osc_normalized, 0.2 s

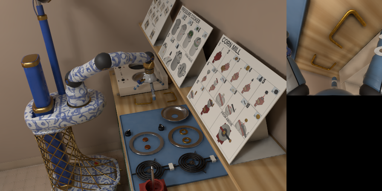R 534 -50 73, 0 2 -100, 0 100 2, 142, tips 0 -109 127, 96 56 129, -96 55 128. Base. Camera 257 -1659 1034, 12 85 -52, 98 -18 -8

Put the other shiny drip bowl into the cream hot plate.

[0.022, -0.290, -0.033, 0.000, 0.000, 0.000, -1.00, 0.000, 0.000, 0.000, 0.000, 0.000, 0.000, 0.000, 0.000, 0.000, 0.000, 0.000, 0.000]
